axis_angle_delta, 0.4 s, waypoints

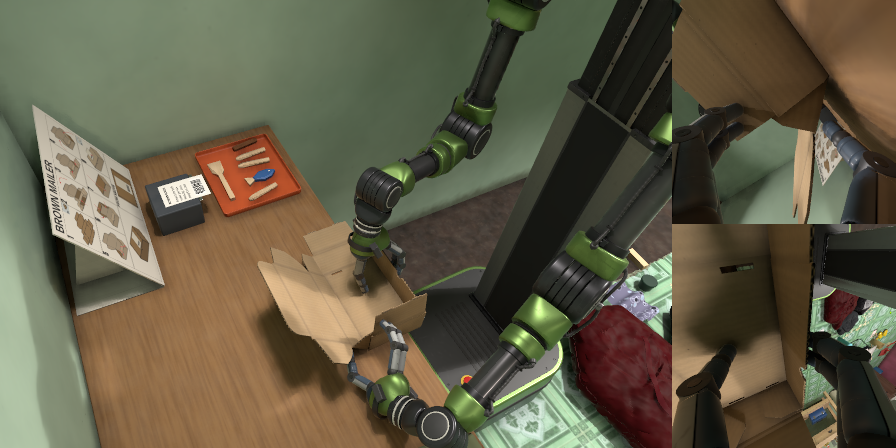R 447 -25 45, -35 26 -90, -93 0 37, 68, tips 0 -64 148, 12 20 147, -12 23 146. L 581 119 66, -17 -98 1, 71 -13 -69, 88, tips 0 52 145, 12 -52 146, -12 -52 147. Base. Camera 915 514 1019, -34 -56 -76, -88 46 5

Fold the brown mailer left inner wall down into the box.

right position: -1.0 0.0 -1.4; rotation: -0.03 1.00 0.08 5.2; gripper: 5.3; thumb: 0.0 1.6 0.3; index: 0.0 -0.2 0.0; middle: 0.0 -0.4 -0.1
left position: -2.9 -1.1 1.1; rotation: -0.08 -0.96 -0.26 4.9; gripper: 8.7; thumb: 0.0 0.1 0.0; index: 0.0 -0.1 0.0; middle: 0.0 0.2 0.1
base: 0.0 0.0 0.0
